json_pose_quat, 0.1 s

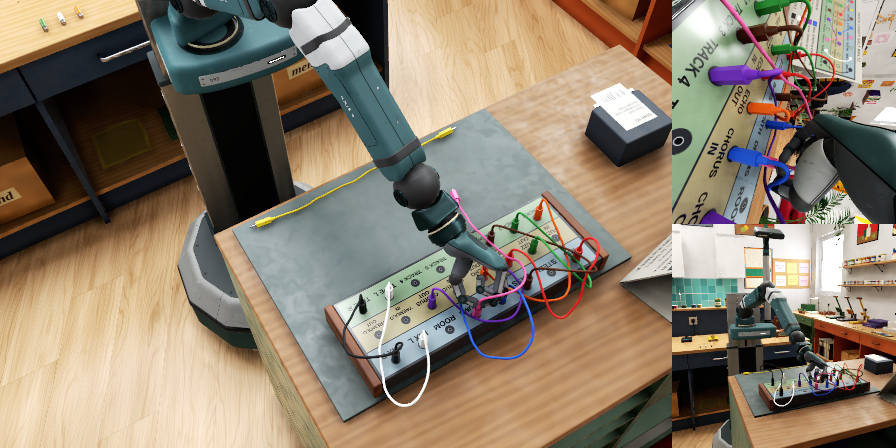R 786 231 92, 61 -33 -72, 47 88 0, 0, tips 16 36 107, 19 53 109, 7 45 63. Base. Camera 1245 -135 1147, -56 16 -81, 38 92 -7
{"arm": {"position": [0.786, 0.231, 0.092], "rotation": [0.363, 0.227, 0.899, -0.090], "gripper": 0.000, "thumb": [0.016, 0.036, 0.107], "index": [0.019, 0.053, 0.109], "middle": [0.007, 0.045, 0.063]}, "base": [0.000, 0.000, 0.000]}

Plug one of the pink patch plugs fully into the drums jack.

{"arm": {"position": [0.786, 0.231, 0.094], "rotation": [0.365, 0.226, 0.899, -0.090], "thumb": [0.021, 0.061, 0.090], "index": [0.025, 0.031, 0.090], "middle": [0.007, 0.045, 0.064]}}
